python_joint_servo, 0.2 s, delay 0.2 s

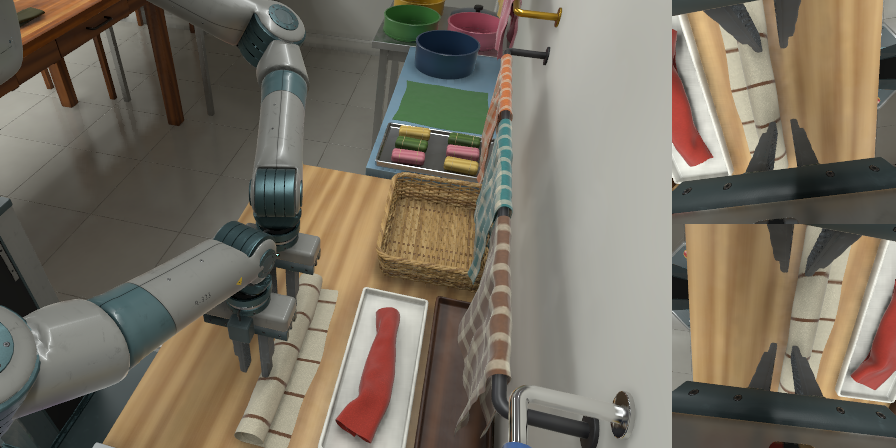R joints 62 22 -99 91 62 -72 -15, 539 -76 871, 0 -1 -100, 100 0 0, 26. L joints 60 21 -96 90 61 -74 -15, 538 60 870, 0 0 -100, -100 0 0, 25. Torso joints 931. Base. Camera 764 -516 1616, -17 73 -67, 97 25 3
right.servo_j([1.083, 0.390, -1.731, 1.593, 1.088, -1.264, -0.257])
right.gripper.move(0.026)
left.servo_j([1.049, 0.363, -1.682, 1.575, 1.064, -1.299, -0.260])
left.gripper.move(0.025)
torso.move(0.931)
base.move(0.000, 0.000, 0.000)

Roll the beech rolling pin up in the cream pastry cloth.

right.servo_j([1.104, 0.369, -1.734, 1.512, 1.128, -1.238, -0.310])
left.servo_j([1.062, 0.340, -1.666, 1.488, 1.096, -1.286, -0.328])
torso.move(0.930)
